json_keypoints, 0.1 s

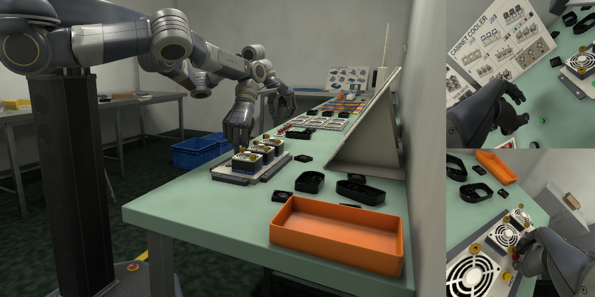R 435 138 35, 0 0 -100, 13 -99 0, 18, tips 15 30 125, 24 63 125, 7 63 125, -10 40 66, -22 40 58. L 453 405 99, 0 0 -100, -100 0 0, 24, tips 15 -27 124, 23 -66 125, 6 -67 126, -10 -40 66, -22 -39 59. Base. Camera 777 -634 267, -45 85 -26, 88 47 0
{"right": {"points": [434.6, 138.2, 155.1, 432.2, 156.8, 35.1, 437.1, 119.6, 35.1], "thumb": [14.6, 30.5, 124.8], "index": [23.8, 62.7, 125.3], "middle": [6.6, 63.3, 125.4], "ring": [-10.2, 40.3, 65.7], "little": [-21.7, 40.2, 58.3]}, "left": {"points": [452.8, 404.7, 218.8, 430.6, 404.6, 98.8, 474.8, 404.4, 98.8], "thumb": [15.1, -27.2, 124.3], "index": [23.4, -66.0, 125.3], "middle": [6.5, -66.8, 125.5], "ring": [-9.8, -40.2, 66.0], "little": [-21.6, -38.7, 59.4]}, "base": [0.0, 0.0, 0.000]}

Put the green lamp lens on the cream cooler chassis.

{"right": {"points": [435.3, 138.5, 165.6, 432.9, 157.0, 45.6, 437.7, 119.9, 45.6], "thumb": [14.6, 30.2, 124.8], "index": [23.8, 63.2, 125.3], "middle": [6.6, 63.8, 125.4], "ring": [-9.9, 40.3, 65.6], "little": [-21.7, 39.2, 59.1]}, "left": {"points": [453.1, 404.6, 218.7, 430.9, 404.4, 98.8, 475.0, 404.2, 98.7], "thumb": [15.7, -28.0, 124.4], "index": [23.3, -65.9, 125.3], "middle": [6.5, -66.7, 125.6], "ring": [-9.9, -40.4, 65.4], "little": [-21.1, -38.8, 58.7]}}
